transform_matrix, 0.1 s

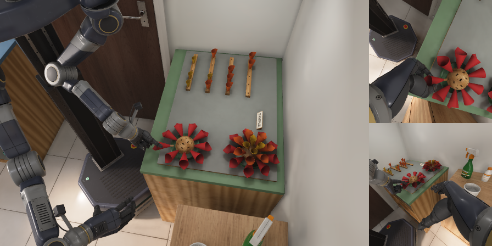R 500 -124 174, -55 42 -72, 52 85 10, 96, tips 15 -12 123, 21 106 124, 4 106 125, -13 107 122, -28 104 102. L 362 155 62, 74 40 -55, 64 -15 75, 10, tips 15 -29 124, 15 -63 125, 7 -45 63, -10 -43 56, -22 -42 51. Base. Camera 899 -103 1066, -45 34 -83, 65 76 -5
right matrix: -0.650 0.520 -0.554 0.500 0.319 0.848 0.422 -0.124 0.690 0.098 -0.717 0.174; gripper: 0.096; thumb: 0.015 -0.012 0.123; index: 0.021 0.106 0.124; middle: 0.004 0.106 0.125; ring: -0.013 0.107 0.122; little: -0.028 0.104 0.102
left matrix: -0.218 0.640 0.737 0.362 0.904 -0.152 0.399 0.155 0.367 0.753 -0.546 0.062; gripper: 0.010; thumb: 0.015 -0.029 0.124; index: 0.015 -0.063 0.125; middle: 0.007 -0.045 0.063; ring: -0.010 -0.043 0.056; little: -0.022 -0.042 0.051
base: 0.000 0.000 0.000

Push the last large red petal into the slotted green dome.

right matrix: -0.650 0.520 -0.554 0.501 0.319 0.848 0.422 -0.124 0.690 0.098 -0.717 0.174
left matrix: -0.219 0.638 0.738 0.362 0.905 -0.149 0.397 0.157 0.364 0.755 -0.545 0.062; gripper: 0.000; thumb: 0.016 -0.036 0.122; index: 0.016 -0.057 0.123; ring: -0.010 -0.043 0.055; little: -0.021 -0.041 0.052
